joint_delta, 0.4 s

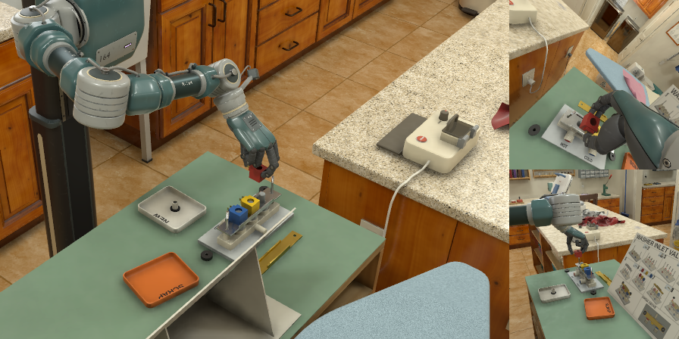R joints 96 24 -106 112 52 -77 97, 520 34 999, 0 1 -100, 100 -1 0, 36, tips 15 21 124, 24 72 125, 6 72 125, -10 40 59, -21 40 53. Torso joints 748. Base. Camera 1312 -1154 2045, -45 67 -59, 81 59 5

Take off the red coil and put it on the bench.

R488468487617472415627485t501513497i499493499m499493498r500501498l500501498 T495 B500500500
